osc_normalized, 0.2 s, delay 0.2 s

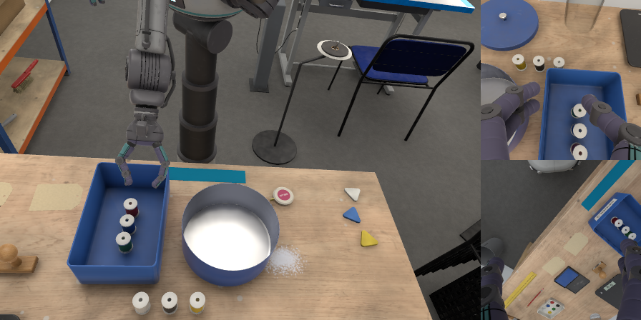R 324 34 395, 0 0 -100, 0 100 0, 83, tips 0 -50 96, 8 49 97, -8 49 97. L 426 314 221, 51 49 -71, 70 -72 0, 31, tips 0 22 96, 8 -21 97, -8 -21 97. Camera 588 600 658, -54 -36 -76, -67 73 13

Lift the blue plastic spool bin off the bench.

[0.000, 0.000, 0.000, 0.000, 0.000, 0.000, -1.00, 0.000, 0.000, 0.000, 0.000, 0.000, 0.000, 0.000, 0.000, 0.000, -0.062, -0.001, -0.080, 0.000, 0.000, 0.000, 0.55, 0.000, -0.057, -0.019, 0.000, 0.038, -0.012, 0.000, 0.038, -0.012]
